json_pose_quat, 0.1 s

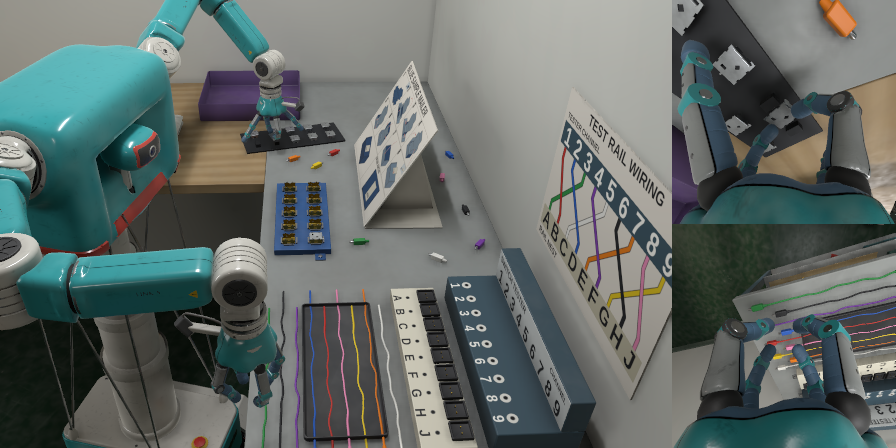R 523 -451 167, -1 0 -100, 68 73 0, 33, tips 0 -23 123, 22 0 123, 0 23 123, -23 0 123. L 235 539 41, 1 0 -100, 62 -78 0, 24, tips 0 19 111, 88 0 115, 0 -18 111, -87 0 116. Base. Camera 761 -992 870, -17 80 -58, 97 22 2
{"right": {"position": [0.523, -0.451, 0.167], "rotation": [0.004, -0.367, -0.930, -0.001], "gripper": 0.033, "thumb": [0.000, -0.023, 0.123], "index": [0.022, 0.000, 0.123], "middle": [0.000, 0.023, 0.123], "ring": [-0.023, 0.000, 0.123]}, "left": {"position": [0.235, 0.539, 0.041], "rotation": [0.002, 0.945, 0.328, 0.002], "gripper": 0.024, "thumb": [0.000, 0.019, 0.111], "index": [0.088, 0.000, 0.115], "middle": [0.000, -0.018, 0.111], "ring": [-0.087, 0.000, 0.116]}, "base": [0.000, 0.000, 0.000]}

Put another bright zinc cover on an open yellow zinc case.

{"right": {"ring": [-0.022, 0.000, 0.123]}, "left": {"position": [0.252, 0.494, 0.050], "rotation": [0.001, 0.920, 0.392, 0.001], "gripper": 0.009, "thumb": [0.000, 0.017, 0.110], "index": [0.084, 0.000, 0.117], "middle": [0.000, -0.015, 0.110], "ring": [-0.089, 0.000, 0.114]}}
